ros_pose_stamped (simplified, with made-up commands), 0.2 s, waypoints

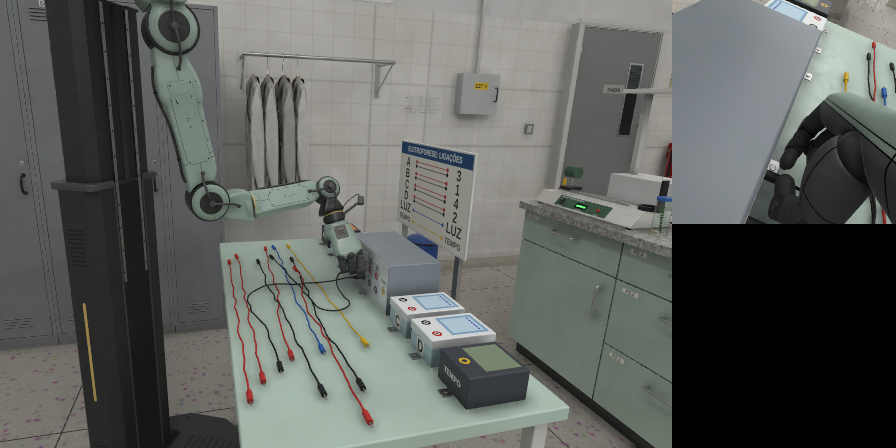R 510 216 54, 17 27 -95, 42 -89 -17, 1, tips 20 41 128, 25 68 132, 8 54 75, -13 52 67. Base. Camera 680 -1023 528, -18 95 -25, 98 20 3
pose: {position: {x: 0.5099, y: 0.2155, z: 0.0536}, orientation: {x: -0.965, y: -0.206, z: -0.114, w: 0.114}}
gripper: {position: 0.0008}
thumb: {thumb_x: 0.0204, thumb_y: 0.0414, thumb_z: 0.1283}
index: {index_x: 0.0247, index_y: 0.0682, index_z: 0.1316}
middle: {middle_x: 0.0082, middle_y: 0.0543, middle_z: 0.0752}
ring: {ring_x: -0.0135, ring_y: 0.0524, ring_z: 0.0668}
base: {forward: 0.0000, left: 0.0000, turn_left: 0.000}

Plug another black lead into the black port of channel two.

pose: {position: {x: 0.4997, y: 0.1944, z: 0.0885}, orientation: {x: -0.969, y: -0.190, z: -0.117, w: 0.108}}
gripper: {position: 0.0099}
thumb: {thumb_x: 0.0214, thumb_y: 0.0344, thumb_z: 0.1293}
index: {index_x: 0.0237, index_y: 0.0762, index_z: 0.1306}
middle: {middle_x: 0.0082, middle_y: 0.0533, middle_z: 0.0812}
ring: {ring_x: -0.0135, ring_y: 0.0504, ring_z: 0.0728}
